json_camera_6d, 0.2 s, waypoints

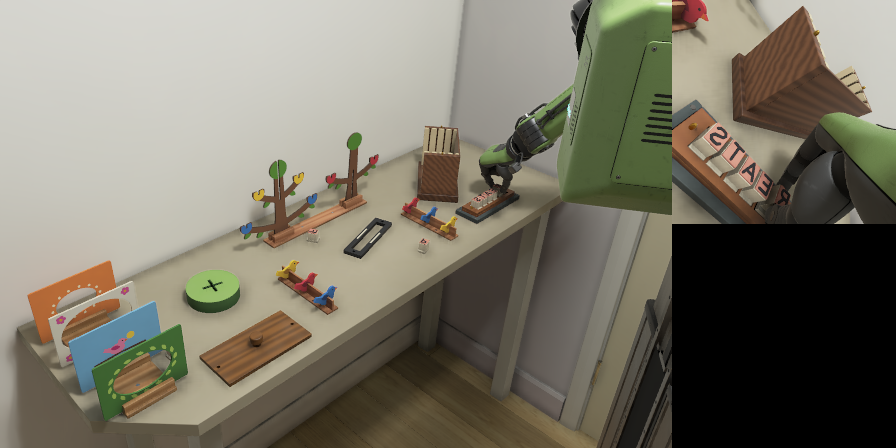R 391 -93 1593, 23 68 70, -69 -39 61, 7, tips 16 30 124, 15 60 126, 7 45 62, -10 43 56. Base. Camera 818, 2 -84 -54
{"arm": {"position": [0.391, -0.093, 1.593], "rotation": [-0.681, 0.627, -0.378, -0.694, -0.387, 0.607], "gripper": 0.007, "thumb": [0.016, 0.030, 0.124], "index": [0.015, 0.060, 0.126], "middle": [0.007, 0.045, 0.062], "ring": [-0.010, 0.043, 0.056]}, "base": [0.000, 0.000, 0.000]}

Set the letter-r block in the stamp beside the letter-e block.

{"arm": {"position": [0.391, -0.090, 1.595], "rotation": [-0.682, 0.627, -0.377, -0.693, -0.388, 0.608], "gripper": 0.000, "thumb": [0.017, 0.045, 0.120], "index": [0.018, 0.045, 0.121], "middle": [0.006, 0.045, 0.062], "ring": [-0.010, 0.043, 0.056]}, "base": [0.000, 0.000, 0.000]}
